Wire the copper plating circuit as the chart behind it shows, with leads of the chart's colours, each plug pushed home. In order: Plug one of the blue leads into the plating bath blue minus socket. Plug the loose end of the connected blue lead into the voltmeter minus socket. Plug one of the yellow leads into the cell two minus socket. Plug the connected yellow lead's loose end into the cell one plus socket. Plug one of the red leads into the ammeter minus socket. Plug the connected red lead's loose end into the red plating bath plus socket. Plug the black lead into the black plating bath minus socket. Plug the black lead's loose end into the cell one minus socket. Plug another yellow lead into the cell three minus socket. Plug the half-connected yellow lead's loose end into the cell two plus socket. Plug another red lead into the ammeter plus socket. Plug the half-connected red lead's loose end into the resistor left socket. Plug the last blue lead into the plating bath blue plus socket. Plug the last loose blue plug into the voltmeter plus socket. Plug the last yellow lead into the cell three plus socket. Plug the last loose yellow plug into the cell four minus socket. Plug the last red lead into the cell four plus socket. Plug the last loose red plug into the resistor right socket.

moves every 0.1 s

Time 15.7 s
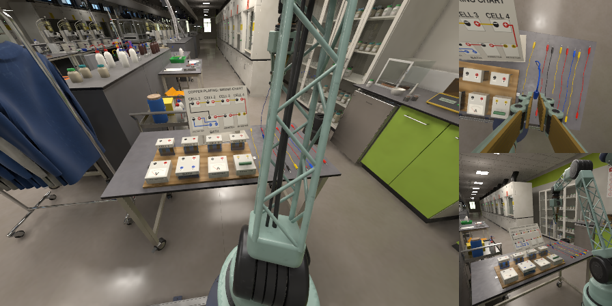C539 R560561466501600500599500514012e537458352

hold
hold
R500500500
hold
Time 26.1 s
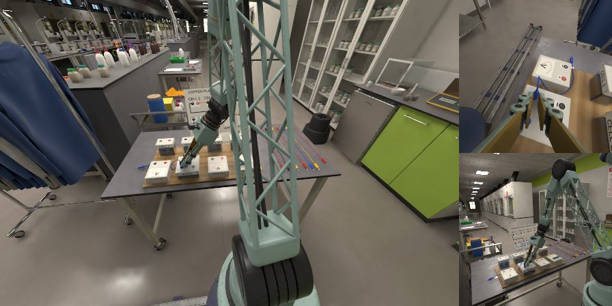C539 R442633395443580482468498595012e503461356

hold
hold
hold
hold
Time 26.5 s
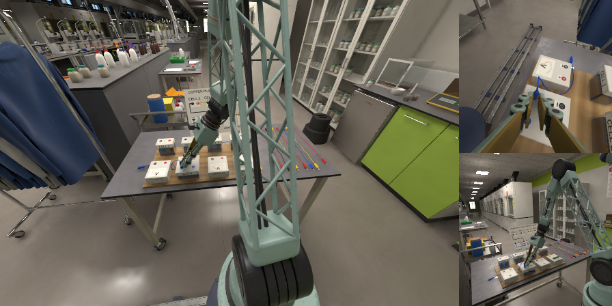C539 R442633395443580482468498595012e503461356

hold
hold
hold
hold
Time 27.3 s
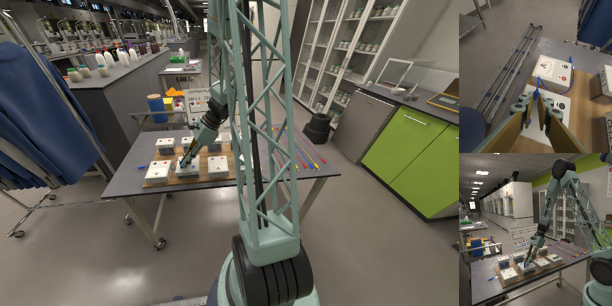C539 R442633395443580482468498595012e503461355

hold
hold
R499500500
R500498500
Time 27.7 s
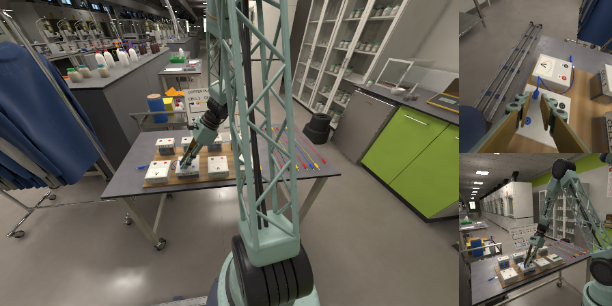C539 R442633395444581483468498595026e503460355

R502496501
R505493501499501500500
R508486502498503499500
R511479503497505497500
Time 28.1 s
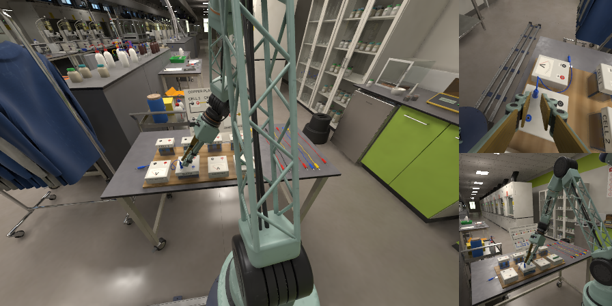C539 R445628395445582483471500596026e505458352

R511472503496510493500
R510469504494515490500
R507468503494518489500
R505472503495518489500
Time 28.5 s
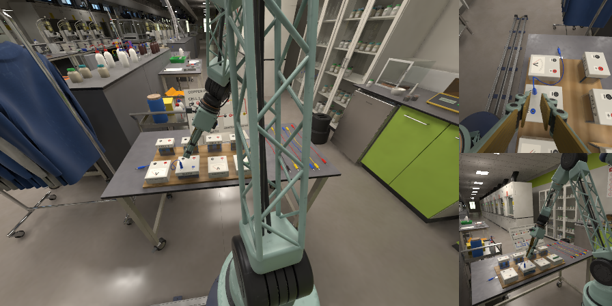C539 R449615397453587488494510599026e507451336

R502474501496518489500
R500476502498518488500
R497479501499517488500
R494482502499517489500
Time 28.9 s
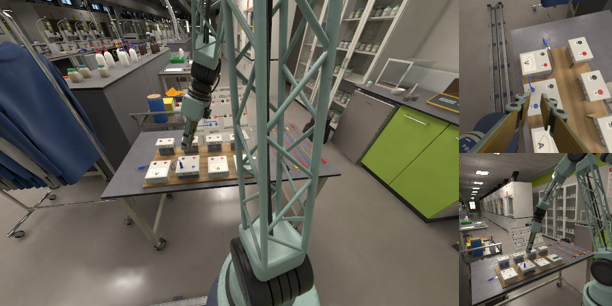C539 R448605397466594496522511597026e507446320

R491485503499517490500
R487490503499517490500
R482494505500517490500
R480496505499517490500
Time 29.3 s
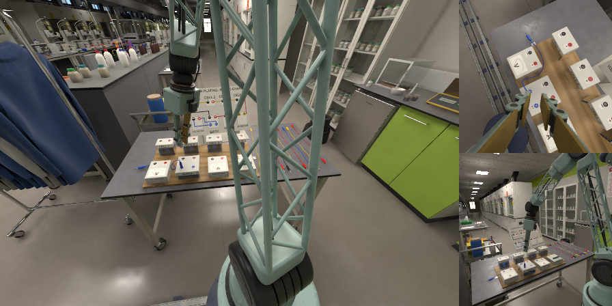C539 R442601399481598502547507588026e503445315

R478496505499518491500
R475499506498519491500
R472501505497520491500
R468501506497522491500
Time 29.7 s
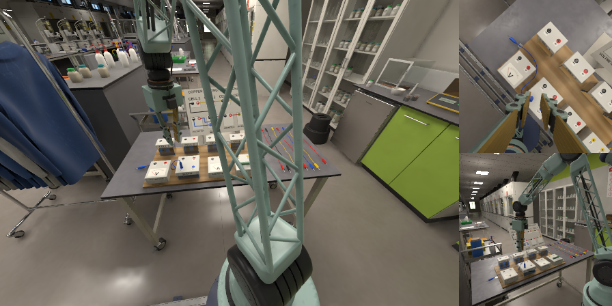C539 R431600401497600502571501571026e493448320

R465500507497525491500
R461500508497528492500
R459501508496530495500
R458500508496531498500
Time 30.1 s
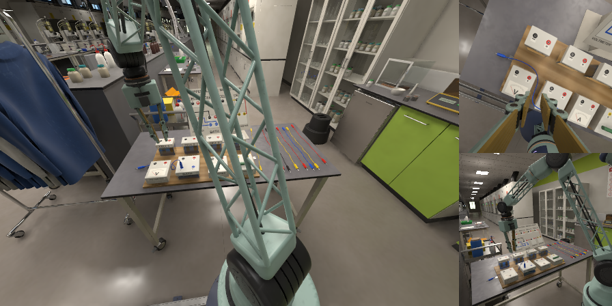C539 R415600404508600496593494536026e477455330

R457500509495531500500
R456500508494532502500
R457501509494532504500
R458500509493531505500
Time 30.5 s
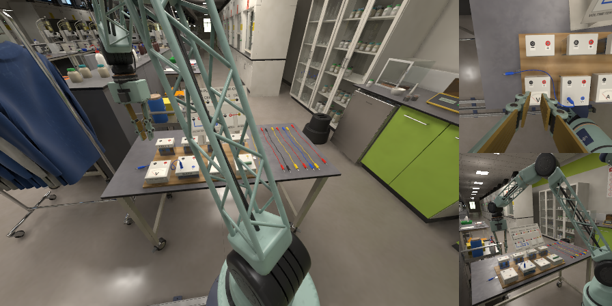C539 R396600408503599486599495491026e466463340

R457500508491531506500
R459503508490531507500
R463507508490531508500
R470515506491532509500
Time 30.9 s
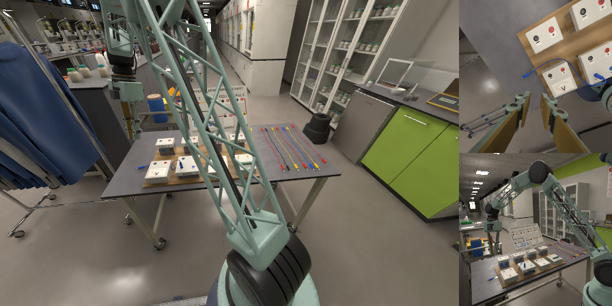C539 R381601410490596476588497453026e460470350

R478524505491532510500
R485532503492532512500
R491538503493532513500
R494541502495531512500
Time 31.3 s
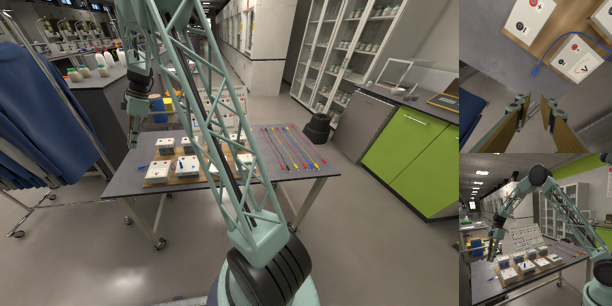C539 R373614411467590473559498419026e462473356

R496542503496530511500
R497541502498525510500
R500541503499518508500
R501537503500511504500
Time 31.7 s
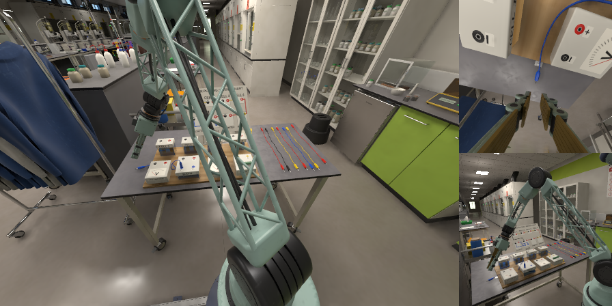C539 R371634412446583485526499403026e463475360

R502532502501506502500
R501523500
R502516501
R501508500
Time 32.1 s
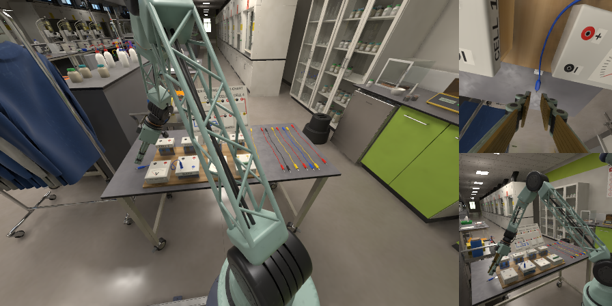C539 R372643412445582487523500403026e460479365

hold
hold
R500500500
hold
R500502500
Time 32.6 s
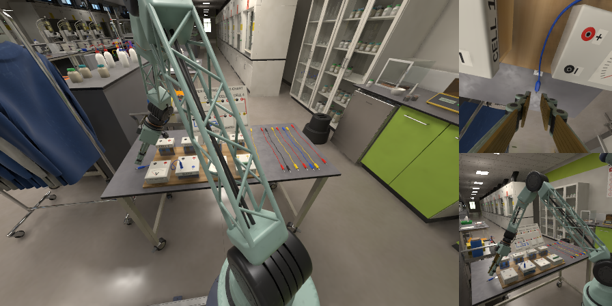C539 R372643412445583487523500403026e460480365

R500505500500500499500
R501511499
R501516498500501498500
R501517499
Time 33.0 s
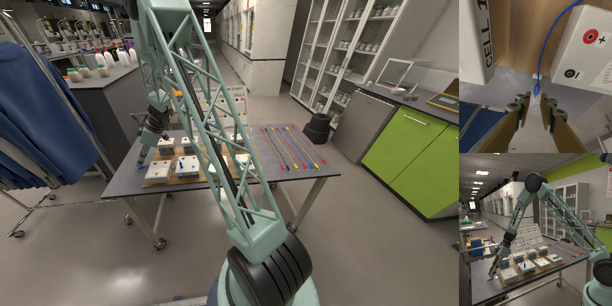C539 R372647412446583487522499402026e458482366

R500515499
R501511500
R500507500
R500503500
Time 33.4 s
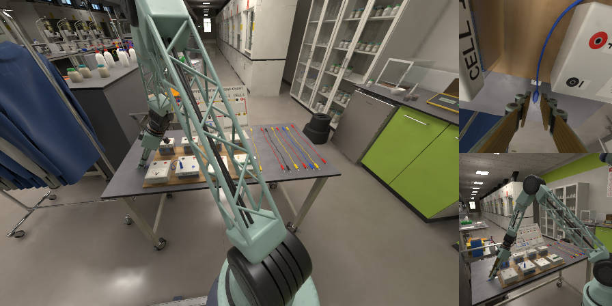C539 R372652412447584487522499402026e456484368

hold
hold
R501500500501500500474
hold
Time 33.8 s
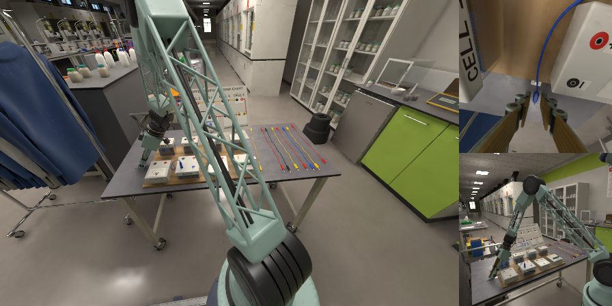C539 R372653412447584488522499402026e456484368

R500500500
hold
hold
hold
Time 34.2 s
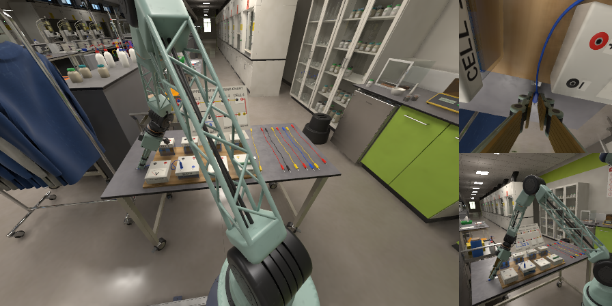C539 R372653412447584488522500402013e456484368

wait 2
R501496500
R502490500
R504482500500500499500
R506476499500500497500
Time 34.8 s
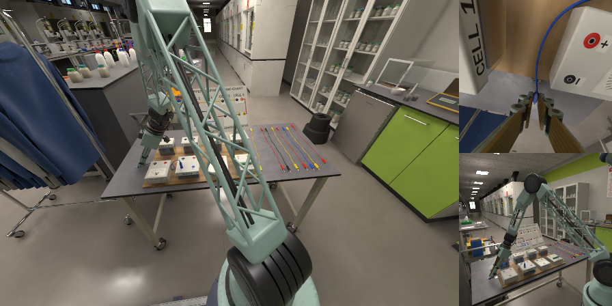C539 R373649412447584489522500402013e458481366

R508471493501501493500
R508470487502502489500
R507477484503502485500
R505484483502502483500
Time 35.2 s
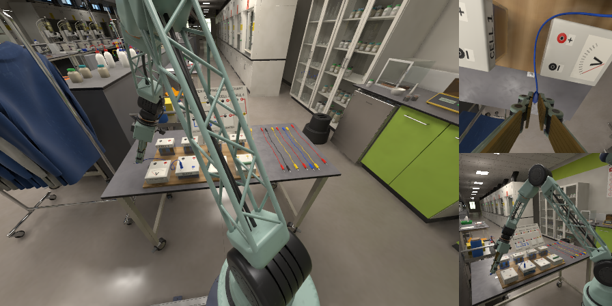C539 R376637407458590492519500402013e461472354

R504488483502502483500
R505488483503503483500
R505489481503503482500
R505488480503503480500
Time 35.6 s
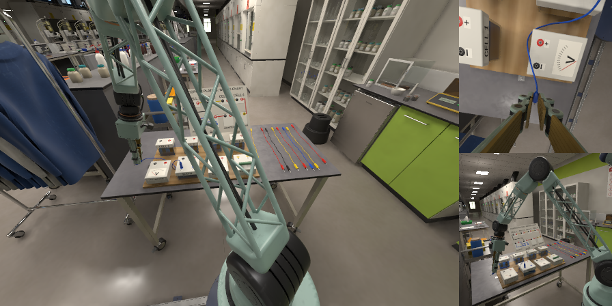C539 R378633401477597496515500401013e457468342

R505488480502503479500
R507487479502504475500
R510485480502505470500
R511485491503505466500
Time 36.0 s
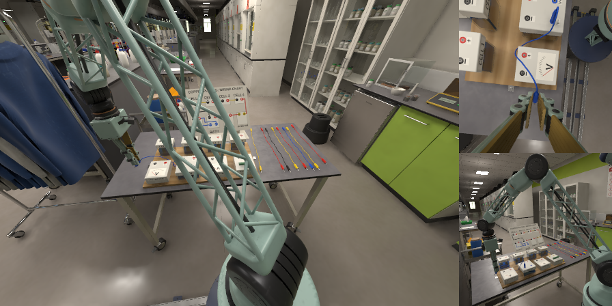C539 R382626391513599500509499400013e446470335

R512488505502505465500
R512492518501505467500
R512495526501505470500
R511499529501504472500
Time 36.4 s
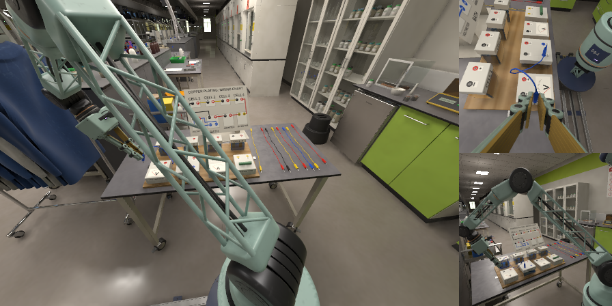C539 R387621397553585500501499400013e426488342

R509506526500504475500
R508513520500502479500
R506519513501501486500
R503520506501500493500
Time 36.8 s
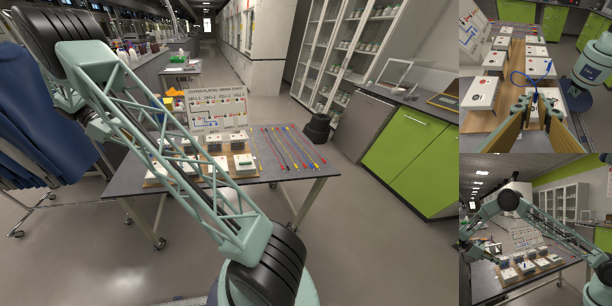C539 R390625406574567496496499400013e412508352

R501516502
R500510500
R500504499
R500501500
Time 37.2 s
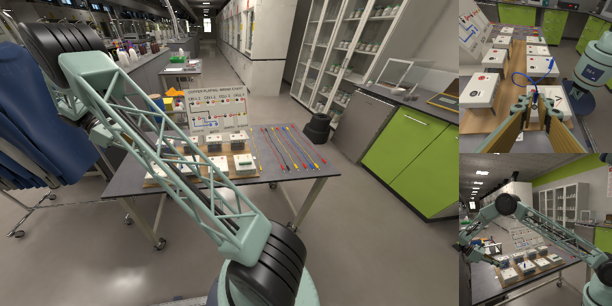C539 R390630406576565497497500400013e409512353

R500500500500500500500
hold
hold
R500502500
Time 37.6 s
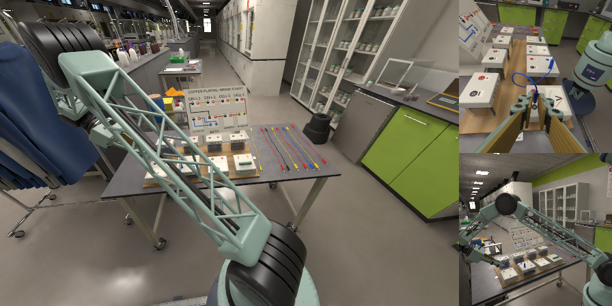C539 R390630406576565497497500400013e409512353

R499505499501500500500
R499508499501500499500
R499509499
R500509500
